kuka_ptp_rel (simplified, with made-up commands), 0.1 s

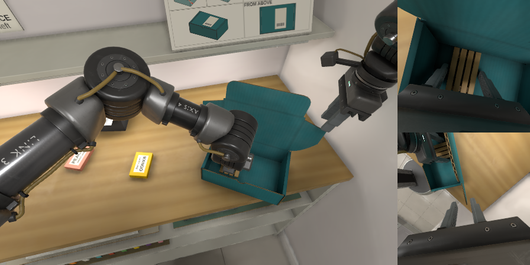R joints 121 15 -131 65 -65 47 -130, 646 -222 1090, -1 16 -99, 100 2 0, 31. L joints 97 -8 -117 83 -65 -17 3, 585 -26 878, 44 1 -90, 2 -100 0, 72. Torso joints 725. Base. Camera 226 -60 1471, 57 24 -79, 37 -93 -2

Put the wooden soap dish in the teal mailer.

R: PTP_REL {A1 0.03, A2 0.03, A3 0.05, A4 0.09, A5 -0.01, A6 -0.05, A7 0.05}
L: PTP_REL {A1 0.28, A2 0.17, A3 0.19, A4 0.53, A5 -0.25, A6 0.02, A7 0.31}
